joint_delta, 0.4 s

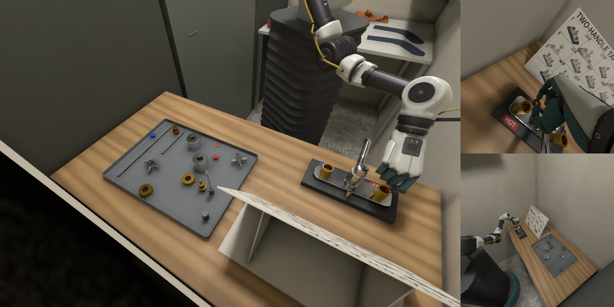R joints 42 0 56 -29 -73 51, 634 -307 105, -1 0 -100, 66 -75 0, 7, tips 18 31 107, 18 62 109, 7 44 64, -10 42 58, -22 41 52. Torso joints 448. Base. Camera 710 -798 589, -59 27 -76, 47 88 -4

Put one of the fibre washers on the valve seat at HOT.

R498496446487553533493t500503498i501495498m500500500r500500500l500500500 B500500500
